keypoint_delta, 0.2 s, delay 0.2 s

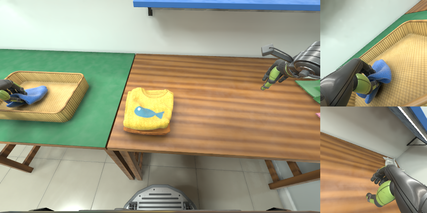R 416 364 409, 0 99 13, 54 -11 84, 35, tips 15 22 124, 21 72 126, 4 72 126, -12 72 122, -28 75 109. L -604 447 401, 2 98 21, -5 21 -98, 5, tips 15 -38 124, 21 -59 126, 3 -56 126, -13 -51 122, -27 -52 109. Base. Head 0 52. Camera 490, 0 78 62, 100 0 0

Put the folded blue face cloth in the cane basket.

R500500500500500500500500500t500500501i500500500m500500500l500500500 L501503511500500485499505476t505459477i498525489m502513493r500501500l500499500 B500500500 E501500
